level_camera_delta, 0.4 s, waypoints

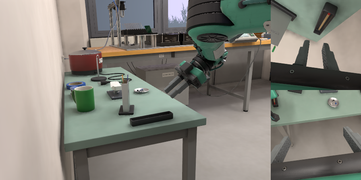R 384 36 970, -76 65 4, -19 -27 94, 110. L 115 217 740, -77 61 -17, 38 24 -89, 27. Camera 318, -1 27 96, 100 5 0

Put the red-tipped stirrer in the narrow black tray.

R500500500500500500500 L518456503499500500578
